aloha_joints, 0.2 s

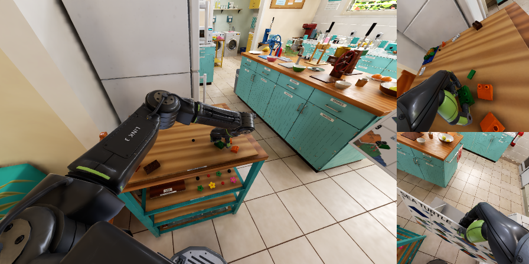R joints 134 52 -87 46 -104 113 -128, 478 -503 1289, 7 41 -91, 54 -78 -32, 0, tips 15 40 124, 20 53 126, 4 53 125, -13 52 122, -27 51 109. L joints 94 11 -113 72 72 -93 130, 574 119 868, 1 -1 -100, -39 -92 0, 27, tips 16 -18 107, 16 -76 108, 6 -44 74, -10 -40 66, -22 -39 59. Torso joints 383. Base. Head 24 41. Camera 101 31 1360, 69 30 -66, 40 -92 0
[1.648, 0.186, -1.965, 1.263, 1.254, -1.630, 2.275, 0.28, 0.016, -0.018, 0.107, 0.016, -0.076, 0.108, 0.006, -0.044, 0.074, -0.010, -0.040, 0.066, -0.022, -0.039, 0.059, 2.335, 0.906, -1.512, 0.806, -1.808, 1.964, -2.232, 0.00, 0.015, 0.040, 0.124, 0.020, 0.053, 0.126, 0.004, 0.053, 0.125, -0.013, 0.052, 0.122, -0.027, 0.051, 0.109, 0.383, 0.000, 0.000, 0.000, 0.410, 0.721]

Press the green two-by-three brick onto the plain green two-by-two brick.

[1.649, 0.187, -1.965, 1.264, 1.255, -1.630, 2.275, 0.20, 0.017, -0.023, 0.107, 0.017, -0.071, 0.108, 0.006, -0.044, 0.074, -0.010, -0.040, 0.066, -0.021, -0.039, 0.059, 2.336, 0.904, -1.512, 0.802, -1.808, 1.965, -2.234, 0.00, 0.016, 0.059, 0.117, 0.020, 0.038, 0.120, 0.004, 0.051, 0.124, -0.013, 0.049, 0.121, -0.027, 0.051, 0.109, 0.383, 0.000, 0.000, 0.000, 0.410, 0.721]
